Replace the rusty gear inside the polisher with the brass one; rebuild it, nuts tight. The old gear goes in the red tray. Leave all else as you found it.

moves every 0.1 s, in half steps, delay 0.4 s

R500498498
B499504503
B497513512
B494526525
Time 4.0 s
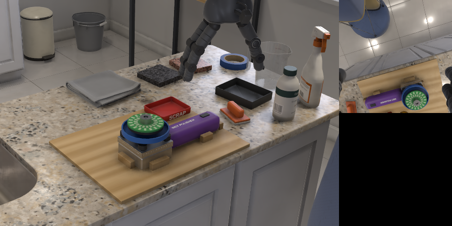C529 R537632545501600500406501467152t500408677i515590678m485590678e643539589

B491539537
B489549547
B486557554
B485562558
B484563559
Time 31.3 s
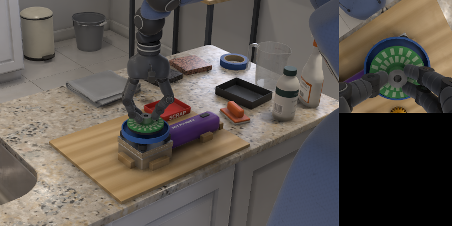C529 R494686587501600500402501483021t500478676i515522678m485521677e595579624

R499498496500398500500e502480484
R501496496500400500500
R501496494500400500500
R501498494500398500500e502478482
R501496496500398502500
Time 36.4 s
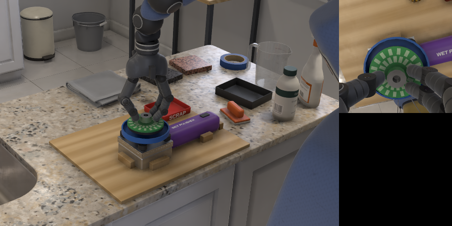C529 R493685587500600499593500537032t500472677i515527678m485527678e597561609

R501498496500496500500m500495500
R501498496500494500500t500503499i500498499m500499500
R500498498500488500500t500508498i500495498m500498498
R501498496502456500500t500511497i500492498m500496498
R501498496502418500500t500510497i500494498
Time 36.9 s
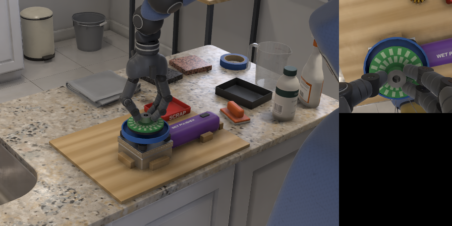C529 R493685587500600500591500540022t500476677i515521679m485521678e597560609

R501496496500398500500i500494498m500495498e498474471
R503496496500394500500t500510497i500493498m500494498
R503496496500394500500t500511497i500492498m500493498
R503498496500396500500
R502498498500396500500e499476466
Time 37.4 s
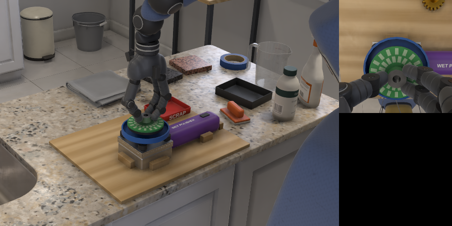C529 R493685586500600500574500567020t500478677i515520678m485520678e597558606

R501498496502400502500
R501498496502424500500
R502498498500450500500
R500498498500464500500
R500498498500468500500
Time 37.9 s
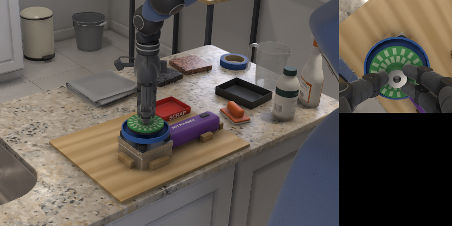C529 R494685586500600500488500599019t500478677i515520678m485520678e597551598

R501498496500468500500
R499498496500468500500e486466442
R499496496500476500500e483452415
R501490494
hold
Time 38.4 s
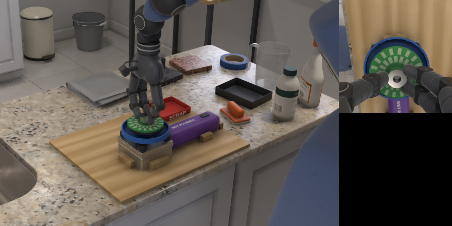C529 R494685587500600500443500582019t500478677i515520678m485520678e597548593

R500494500
R500496498500500500500
R499496496
hold
hold
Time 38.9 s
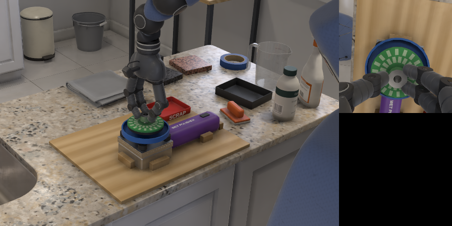C529 R494684586500600500430500571019t500479677i515521679m485520678e595541581

R502476500500506500500
R503458506500516502500
R510464532500542502500e532516547
R518484563500566500500e530546593
R522508590500582498500e527564613
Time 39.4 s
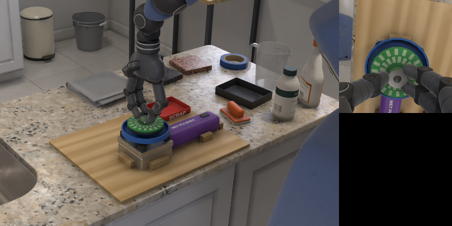C529 R494684586500600500430500571019t500479677i515521679m485520678e595541581

R523524598500592498500e526580619
R524538594500594498500e522578606
R523548586500594498500e515568585
R517560565502588498500e503562567
R512572542502582498500
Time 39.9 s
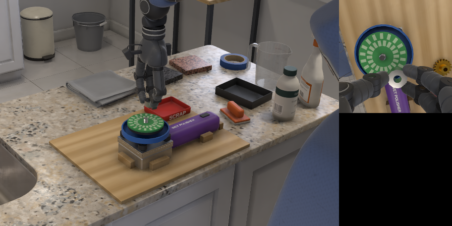C529 R497679599500600500466500594019t500479677i515521679m485520678e603547595

R505574519502572500500e494586574
R503570506502564500500e493584568
R502564500502550500500e490564547
R500554498502534500500e486544528
R499542494500516500500e487532520
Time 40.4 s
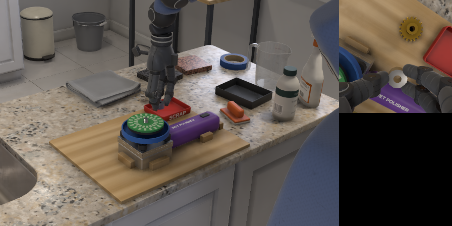C529 R502694619500600499545500589019t500479677i515521679m485520678e607565617

R499532496500506500500t500509497i500491497m500491497
R498524498
R500516498
R501506496
R501500496
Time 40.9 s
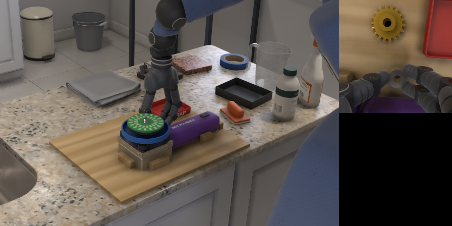C529 R503709620500600500576500565019t500479677i515521679m485520678e605580628

hold
hold
R500498498500498500500t500507498i500493498m500494498e501512508
R500498498500496500500t500502499i500498499m500498499e502520512
Rt500499500i500501500m500501500e504524517
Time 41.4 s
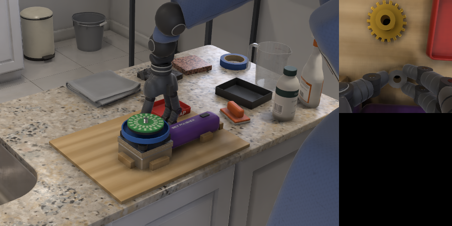C529 R503714620500600500576500565019t500479677i515520678m485520678e603582630

R498494498t500498500i500502500m500502500e504522515
R498486498t500497500i500504500m500504500e503510508
R500476498t500496500i500504500m500504500
R501464496t500493500i500507500m500508500
R501464496m500505500
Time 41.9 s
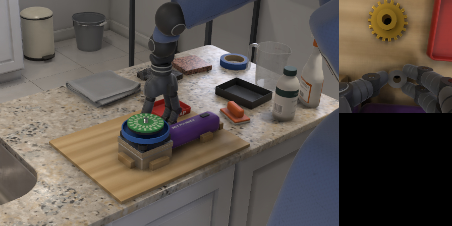C529 R503714620500600500575500566020t500477677i515521678m485521678e604585631

R500474498t500497500
Rt500499499i500501500
hold
hold
R499478496t500497500i500503500m500504500
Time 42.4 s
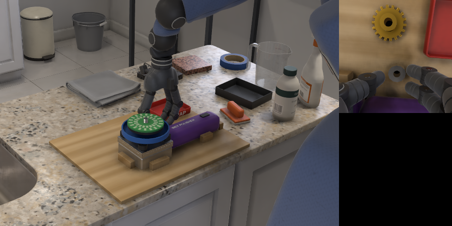C529 R503709620500600500575500566032t500472677i515526678m485527678e606583631

R501458496500502500500t500488500i500512500m500512500
R501440496500516500500t500480500i500520500m500520500
R501430496500534500500t500475500i500526500m500525500
R497416494500560500500t500473500i500528500m500528500e510476483
R496412483500578498500t500475500i500528499m500529500e506476483
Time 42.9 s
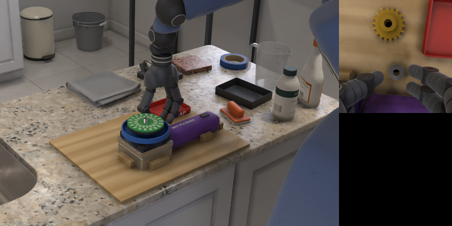C529 R503706620500600500575500566037t500469677i515529679m485529678e606582630

R489426460500586498500t500474500i500528499m500529499e492484487
R483448435500586498500t500478500i500522499m500520500e479494491
R477472420500584498500m500513499e469504494
R476486412498582500500e464510497
R477494414498580500500t500497500i500502500e464494485
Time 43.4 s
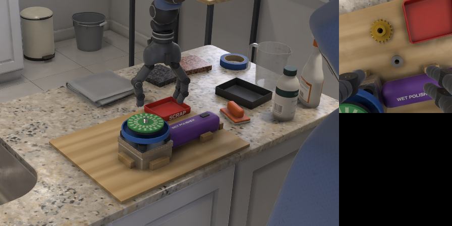C529 R503690620499600500592501539096t500440677i515559679m485558679e610576627

R477496416498578500500e467464461
R480496425500568500500m500501500e470460456
R485494435500556500500e475482474
R492496458498538500500e484504496
R496500483
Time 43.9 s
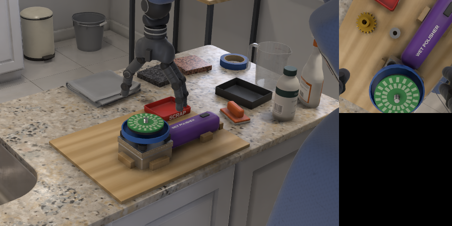C529 R498680602500600500593500464148t500414677i515585678m485584678e603574624

hold
hold
hold
hold
R497516495
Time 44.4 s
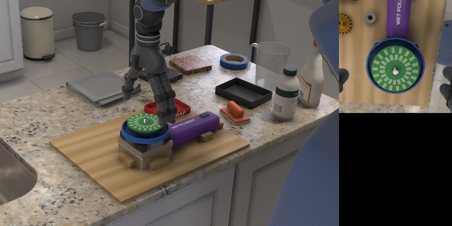C529 R494680587500600501565500424151t500412677i515586678m485586678e598569617

R497536495
R497550495
R497552495
R499544496
R501530496
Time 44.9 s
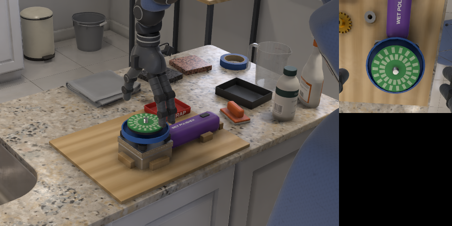C529 R494681587500600500565500424151t500412677i515586678m485586678e597569617

R501514496e497506506
hold
hold
hold
R500500498t500504500i500496500m500496500
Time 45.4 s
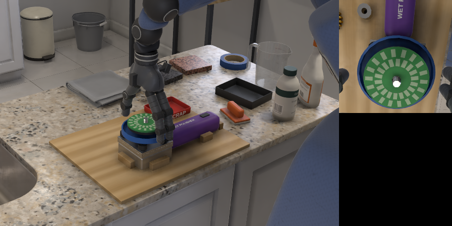C529 R493692587500600500565500424151t500412677i515586678m485586678e593576621

R500502498t500505500i500495500m500495500
Ri500495500m500495500
R500500498t500503500i500496500m500495500
R501500496i500495500m500495500
R501502496t500502500m500495500
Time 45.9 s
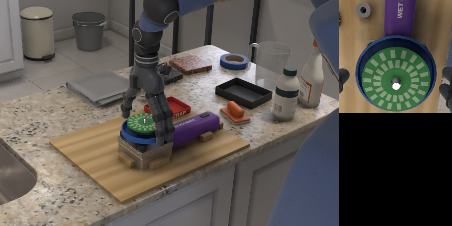C529 R493694587500600500565500424146t500415677i515584678m485584678e593576621

Rt500503500i500496500m500496500
Ri500496500m500496500
Rt500503500i500496500m500496500
Rt500503500i500496500m500496500
Rt500504499i500501500m500501500
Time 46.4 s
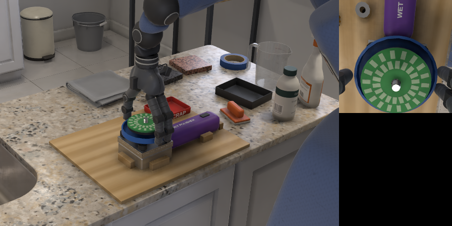C529 R493695587500600500565500424135t500419677i515577678m485576678e593576622

Rt500502499m500501500
Rt500503501i500497501m500497501
Rt500507502i500492501m500492501
Rt500512502i500488501m500488501
Ri500490501m500490501
Rt500513502i500490501m500490501
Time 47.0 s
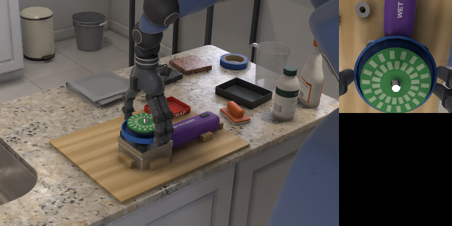C529 R493695587500600500565500424127t500423677i515573678m485573678e593576622

Rm500490501
R500490498
R500478498t500513501
R500464498
R499454496
R499448496
R496444497
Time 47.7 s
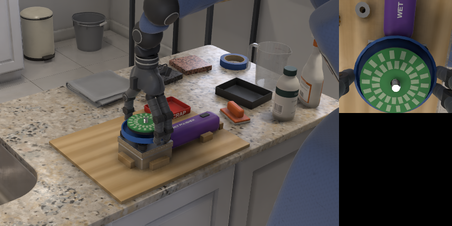C529 R493694587500600500565500424124t500425677i515571678m485571678e593576622

R484450502e499478480
R456462508e473486474
R430482513e445500474
R413498516502502500500e429510474
R411512518e424518478
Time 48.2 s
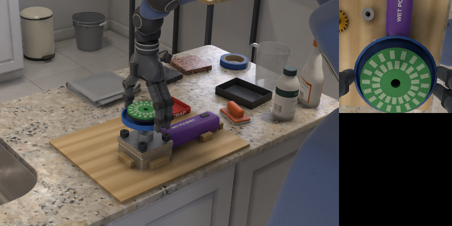C529 R493684587500600500565500424124t500425677i515572678m485571678e596571619

R415524519e424526480
R419532517e426534482
R421542515e426540484
R425548516e427544486
R431554515e433546489
